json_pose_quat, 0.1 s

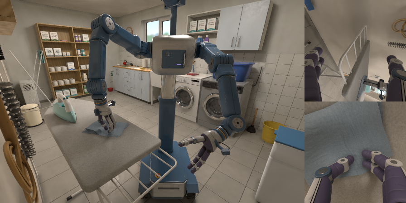R 501 -379 906, -8 8 -99, 49 87 3, 16, tips 0 -11 146, 12 21 147, -12 22 146. L 720 -2 913, 35 -85 -40, 15 -37 92, 126, tips 0 76 146, 12 -74 147, -12 -74 147. Camera 1152 -136 1296, -94 -1 -34, -1 100 0
{"right": {"position": [0.501, -0.379, 0.906], "rotation": [0.051, -0.250, -0.966, -0.029], "gripper": 0.016, "thumb": [0.000, -0.011, 0.146], "index": [0.012, 0.021, 0.147], "middle": [-0.012, 0.022, 0.146]}, "left": {"position": [0.720, -0.002, 0.913], "rotation": [0.536, 0.821, 0.162, 0.109], "gripper": 0.126, "thumb": [0.000, 0.076, 0.146], "index": [0.012, -0.074, 0.147], "middle": [-0.012, -0.074, 0.147]}}

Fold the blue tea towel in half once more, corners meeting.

{"right": {"position": [0.501, -0.379, 0.909], "gripper": 0.015, "index": [0.012, 0.022, 0.146], "middle": [-0.012, 0.022, 0.147]}, "left": {"thumb": [0.000, 0.075, 0.145], "index": [0.012, -0.073, 0.147], "middle": [-0.012, -0.073, 0.147]}}
